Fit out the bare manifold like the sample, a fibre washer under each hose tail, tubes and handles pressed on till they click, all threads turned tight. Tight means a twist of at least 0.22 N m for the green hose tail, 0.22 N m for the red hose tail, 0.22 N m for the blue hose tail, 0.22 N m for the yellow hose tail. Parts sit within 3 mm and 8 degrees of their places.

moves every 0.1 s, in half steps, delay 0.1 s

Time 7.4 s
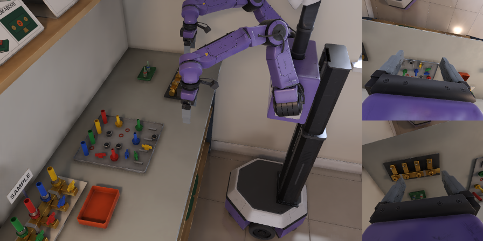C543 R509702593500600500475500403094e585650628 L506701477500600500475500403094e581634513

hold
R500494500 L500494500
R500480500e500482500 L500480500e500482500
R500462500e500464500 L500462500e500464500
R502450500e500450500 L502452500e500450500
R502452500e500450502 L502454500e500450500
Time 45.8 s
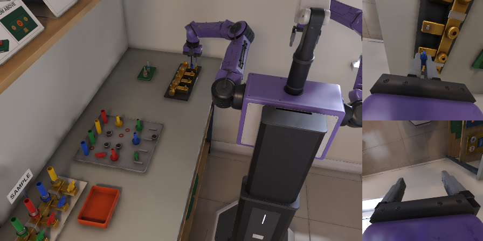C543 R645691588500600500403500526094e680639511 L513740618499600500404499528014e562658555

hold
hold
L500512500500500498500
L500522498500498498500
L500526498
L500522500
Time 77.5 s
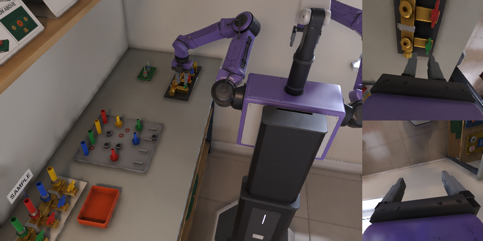C543 R645691587500600500403500526094e680640511 L497738579499600500595501468030e564643545

L412490411500516500500e444484505
L412494411498518500500e436484504
L411496409498518500500e430488505
L411498409498518500500e423490503
L412500411500516500500e418492499
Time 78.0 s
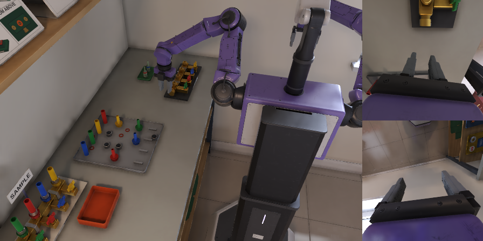C543 R645691588500600500403500526094e680640511 L477736558500600500589500455034e550639546

L410502411500516502500e416494496
L410502411500516502500e411498493
L411504409498518502500e408502489
L411504409498518500500e407506483
L412506411500516500500e406510477
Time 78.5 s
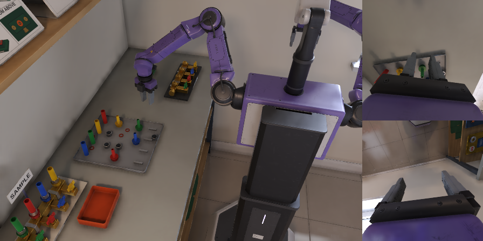C543 R645691588500600500403500526094e680640511 L456736537500600500582500443034e529638544

L412508415500516502500
L417510420500516502500
L430510432498514502500
L445512445498510502500
L463516464498506502500
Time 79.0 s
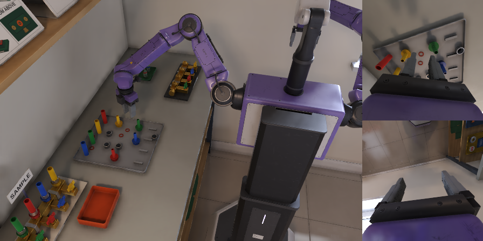C543 R645691587500600500403500526094e680640511 L437738518500600500575500433034e508640537

L478522480
L490516492500502500500
L498508498
hold
hold
